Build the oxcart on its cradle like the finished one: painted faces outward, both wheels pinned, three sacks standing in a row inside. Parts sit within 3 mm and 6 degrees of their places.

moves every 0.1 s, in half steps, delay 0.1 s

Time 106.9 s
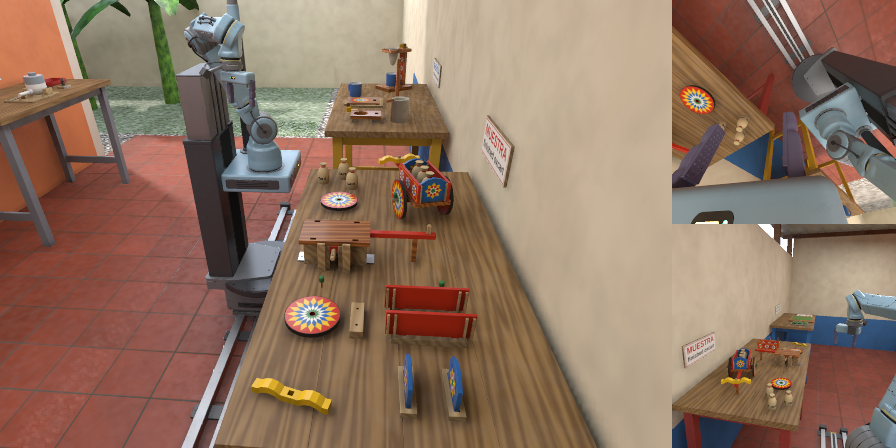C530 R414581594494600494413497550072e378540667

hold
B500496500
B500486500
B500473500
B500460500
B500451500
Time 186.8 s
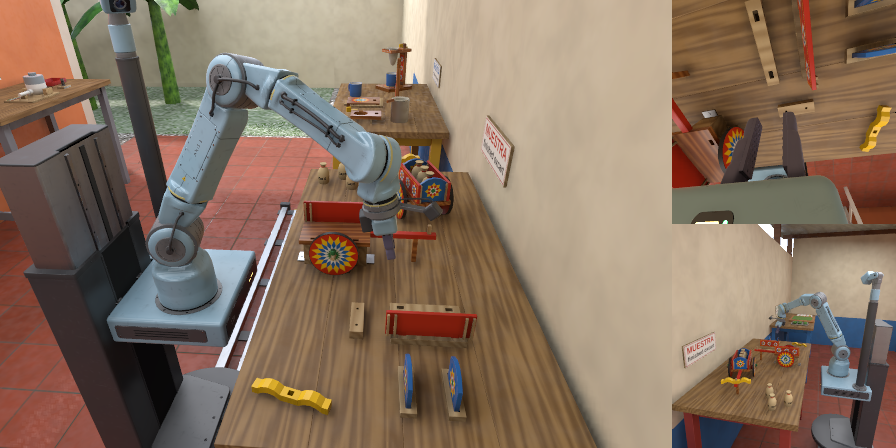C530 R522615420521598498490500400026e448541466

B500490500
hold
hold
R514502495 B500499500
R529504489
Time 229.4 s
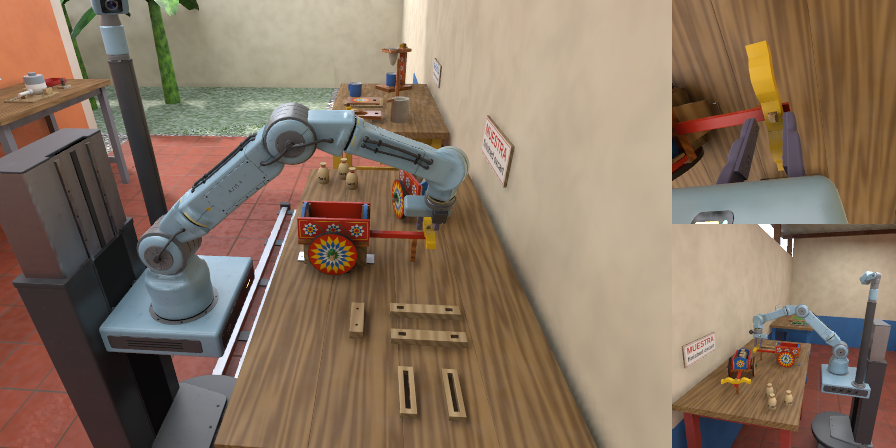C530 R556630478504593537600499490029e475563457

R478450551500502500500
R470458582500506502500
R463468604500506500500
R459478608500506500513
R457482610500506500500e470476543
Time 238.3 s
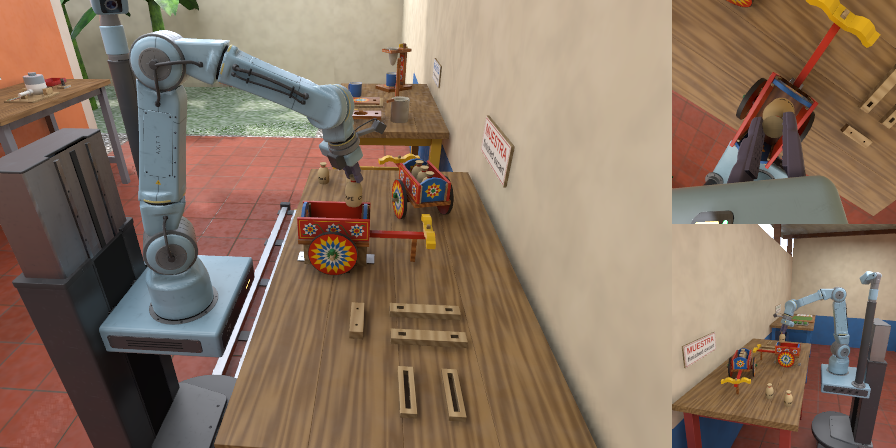C530 R509602483531592526564500423021e416530468

R498550500500500502500
R500554500
R500554500
R500544500
R500532500
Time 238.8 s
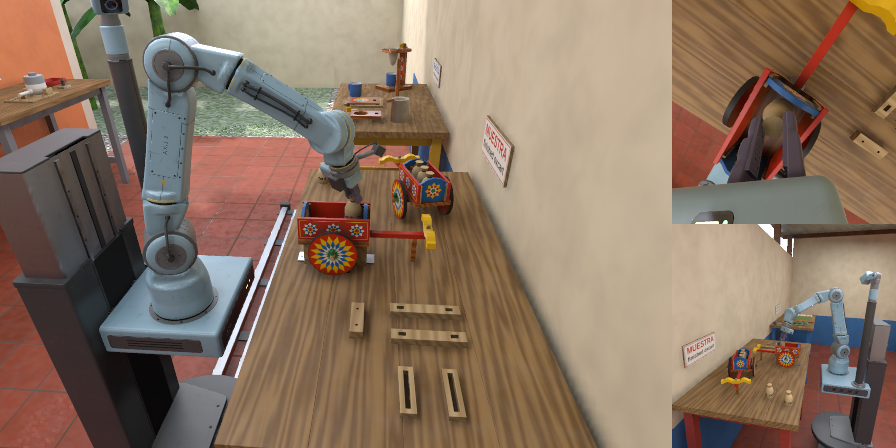C530 R509616483530592526564501423021e421531469

R500520500
R500514500
hold
hold
hold
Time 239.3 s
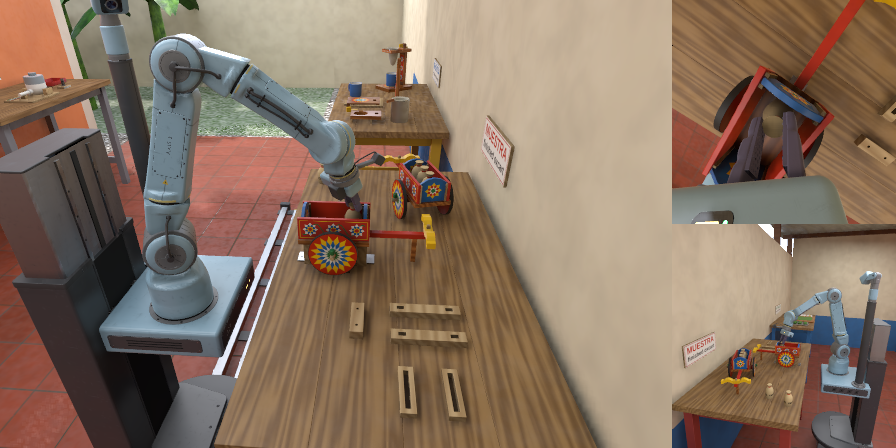C530 R509619483530592526564501423021e423532470

R500500500500500500512
hold
hold
hold
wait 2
R496486494
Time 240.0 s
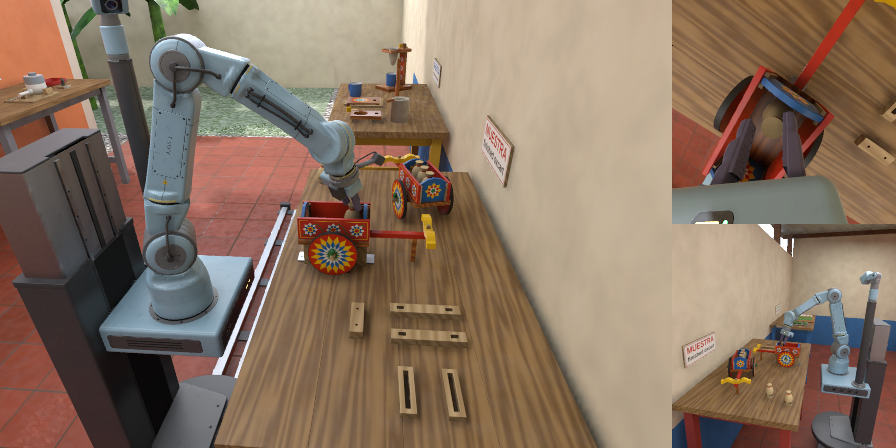C530 R509619483530592526564501423033e423532470

R494472492
R494462506
R497460528500498500500
R501464558500496500500
R502474586500494500509
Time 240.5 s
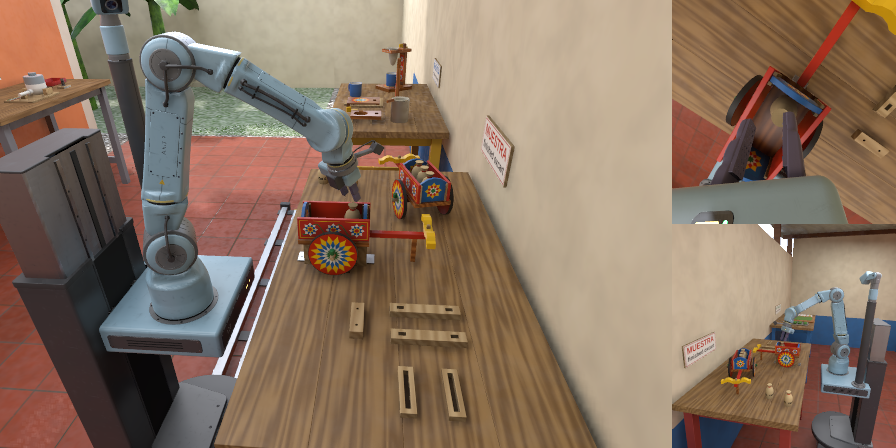C530 R508610486530592526564501423033e418531469

R505486606500492500500
R503494614500492500500
R504502616500492500500
R503506614500492498500
R503510614500492498500
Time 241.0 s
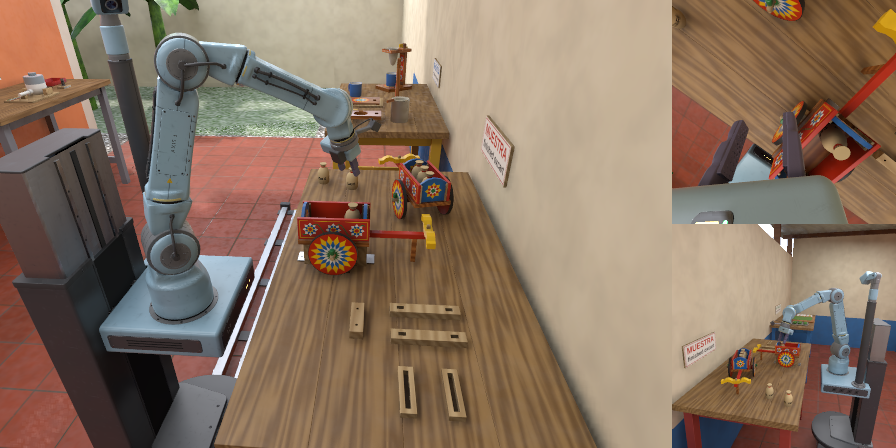C530 R510608513528592528569501428042e422532476

R503512614500492500500
R503516614500492500500
R503520614500492498500
R503522612502492498500
R503526612502492500500
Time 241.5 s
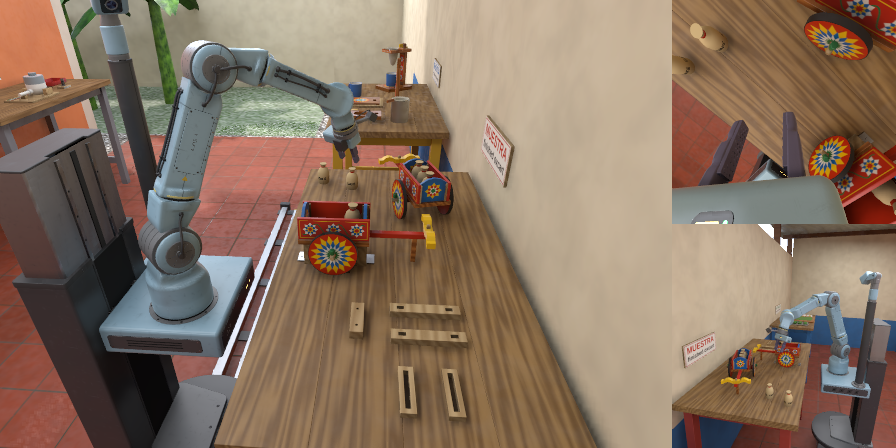C530 R511612545527592529574500433042e431537491

R503530612500492500500
R503534610500492498500
R503540606502492498500
R505548602502492500500
R504556586500494500500
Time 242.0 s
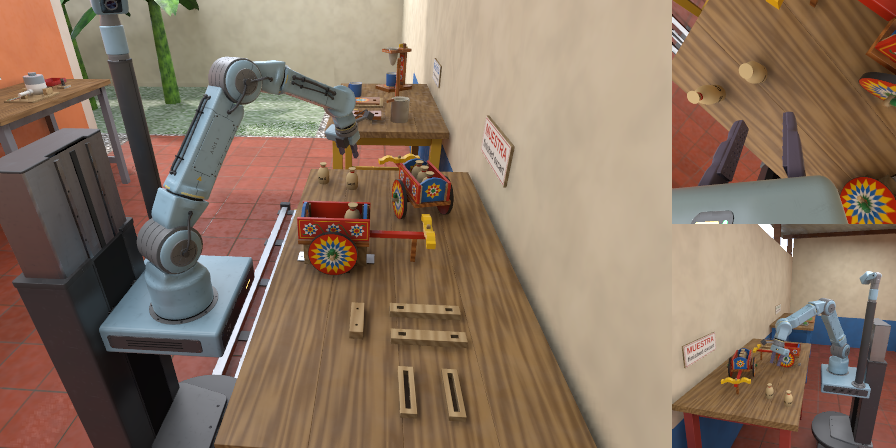C530 R513620575525592532579500439042e440549509

R503558566500496498500
R502544538502496498500
R503530516
R502516504
R500510502
